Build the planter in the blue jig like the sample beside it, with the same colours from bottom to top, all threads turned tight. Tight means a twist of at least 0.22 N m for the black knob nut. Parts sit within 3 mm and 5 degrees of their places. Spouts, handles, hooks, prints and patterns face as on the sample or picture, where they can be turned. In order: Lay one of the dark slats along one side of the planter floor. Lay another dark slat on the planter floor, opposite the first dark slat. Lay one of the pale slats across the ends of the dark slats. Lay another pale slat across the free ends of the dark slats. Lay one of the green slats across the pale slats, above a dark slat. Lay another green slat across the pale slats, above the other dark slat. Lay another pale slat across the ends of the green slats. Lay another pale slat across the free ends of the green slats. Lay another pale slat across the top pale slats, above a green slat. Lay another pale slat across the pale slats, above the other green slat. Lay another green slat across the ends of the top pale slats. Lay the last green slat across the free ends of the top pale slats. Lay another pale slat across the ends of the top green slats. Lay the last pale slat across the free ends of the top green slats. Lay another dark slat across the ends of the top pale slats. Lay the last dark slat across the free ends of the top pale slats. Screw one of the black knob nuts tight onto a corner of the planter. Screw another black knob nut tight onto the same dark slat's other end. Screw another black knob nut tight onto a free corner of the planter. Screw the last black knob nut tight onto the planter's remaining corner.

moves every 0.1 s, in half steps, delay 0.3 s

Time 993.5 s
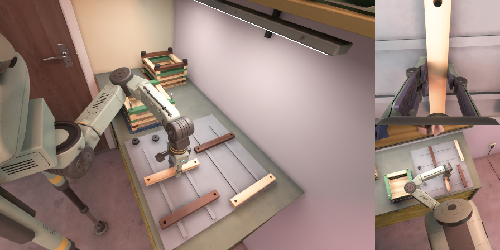C544 R502658350500600500544500410029e440599417

R485426569500532500500
R484426578500536500500e447500510
R482430582502538501500e441476502
R483430583502540501500e445474499
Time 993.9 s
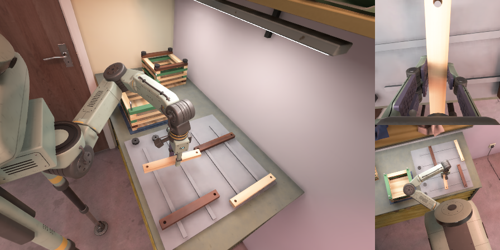C544 R500642358500600500532500405029e432597418

R483434580502538501500e449476497
R484438585502538501500e454476493
R483446587502538501500e452474492
R482456589500540500500e457482493
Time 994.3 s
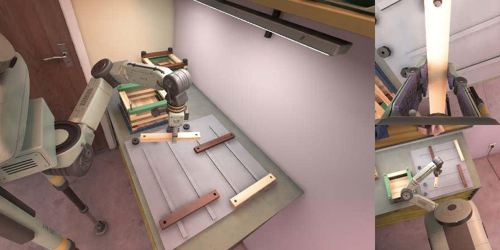C544 R497627375500600500504500400029e420593418

R481472593500538500500e458486494
R481484598502538501500e462494496
R478492601503538499500e463494494
R479502604503538499500e467498495
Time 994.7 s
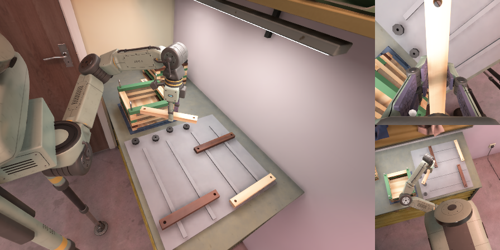C544 R493616394500600499476499403029e411589417

R478504608500538500500e476506501
R479506604500538500500e482498498
R479506606503540499500e488500499
R478506605503538499500e499512504
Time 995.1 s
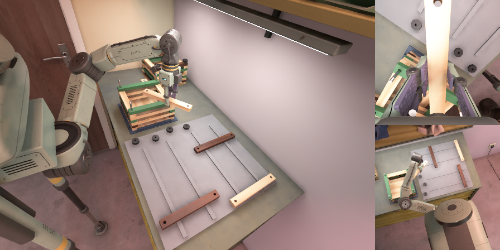C544 R488615416500600500450500413029e404589417

R479506604503538499500e509518508
R481506600503536499500e513512506
R483506587502532501500e513492499
R488504569502526501500e512486496
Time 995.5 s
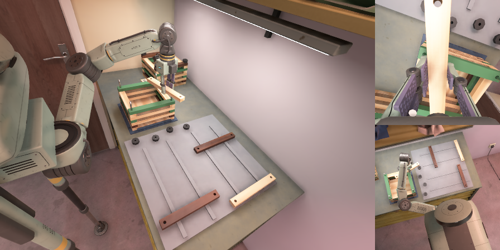C544 R483616439500600499428499431029e404591417

R493502546503518499500e510494499
R497502527503512499500e507500500
R499502512
hold
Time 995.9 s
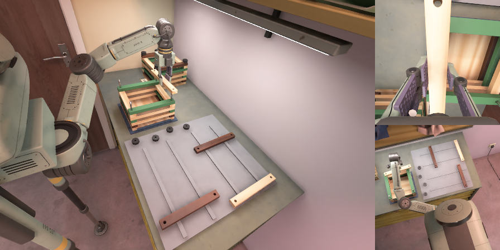C544 R480617457500600499414499448029e406590417

R502500501
hold
hold
R501506498
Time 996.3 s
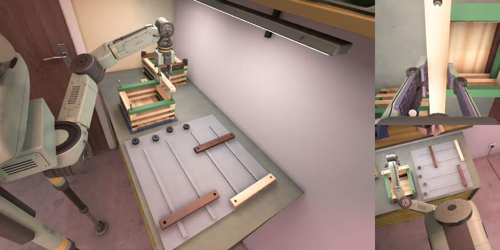C544 R479617459500600500412500452029e407590417

R501514498
R500518500
R500522500
R500528500
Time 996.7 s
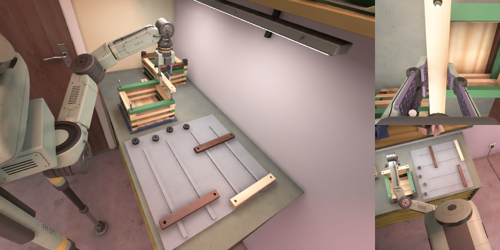C544 R479618459500600500412500452029e406591417

R500538500
R500542500e487516506
R500542500
R500532500
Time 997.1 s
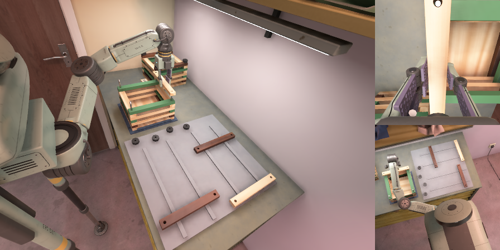C544 R479625459500600500413500451029e405594419

R500520500
R500510500
hold
hold
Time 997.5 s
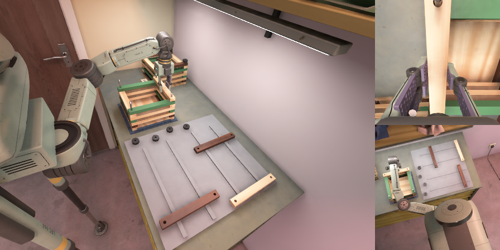C544 R479632459500600500413500451029e403597420

R500502500500500500510
R500502500500500500509
hold
hold
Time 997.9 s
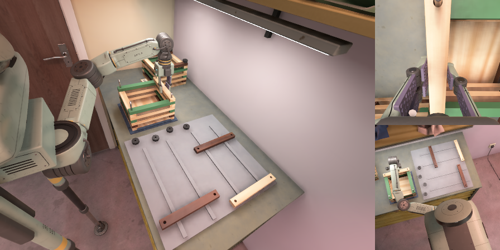C544 R479632459500600500413500451029e402598420

R500494500
R500486500
R501470498
R501450498
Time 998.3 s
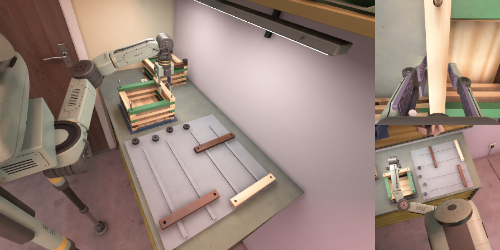C544 R479632459500600500413500451038e402598420

R511432488500496500500e522462488
R526424472500490500500e533452483
R543438450500482500500e536460486
R557462432500474500500e536472490
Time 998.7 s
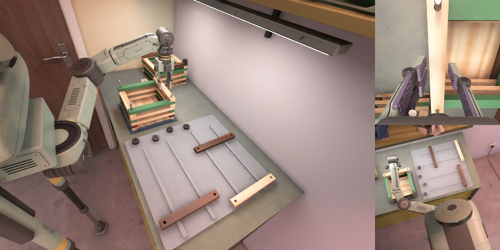C544 R480622458500600500413500450038e405593418

R567486422500472500500e535484494
R569500419500472500500e538486494
R569506419500470500500e540486493
R571508415498470499500e544486491
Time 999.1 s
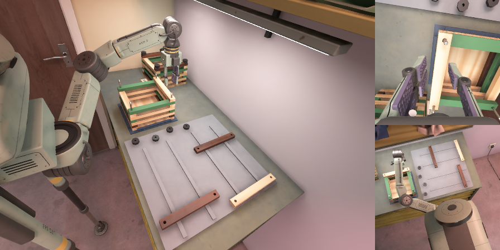C544 R492613445500600500423500436038e413586416

R570514417498470499500e546490492
R568518420498470499500e549492492
R568522420500470500500e553492490
R568526420500470500500e554496488
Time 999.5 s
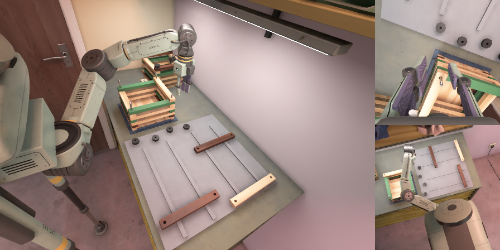C544 R507615427500600500439500421038e422583414

R568530420498470499500e555498486
R567530422498470499500e562514491
R568530420498470499500e568526492
R567532422501470498500e568520485
